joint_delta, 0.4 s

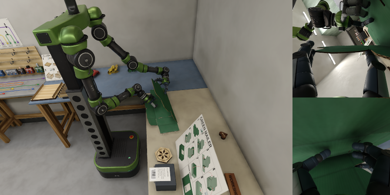R joints -44 -7 96 -45 -75 -40, 473 32 13, 57 37 -73, -35 92 19, 47, tips 0 -33 130, 12 32 131, -12 32 131. L joints 14 27 41 69 -93 -161, 520 119 121, -42 -89 18, 58 -41 -70, 126, tips 0 73 147, 12 -74 147, -12 -74 146. Torso joints 717. Base. Camera 499 -1074 992, -7 77 -63, 100 2 -10

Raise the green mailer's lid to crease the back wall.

R509500486515516502512t500488504i500500500m500500500 L500520468507508495500t500500500i500500500m500501500 T499 B500500500
